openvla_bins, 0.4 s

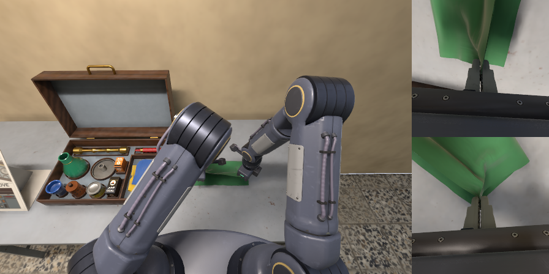R 183 172 824, 7 57 82, 64 -65 40, 2. L -39 164 833, -12 46 88, 0 88 -47, 2. Base. Head 0 52. Camera 800, 0 -62 -79

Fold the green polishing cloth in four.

128 147 135 134 129 132 0 128 145 135 137 129 127 0 128 128 128 128 128
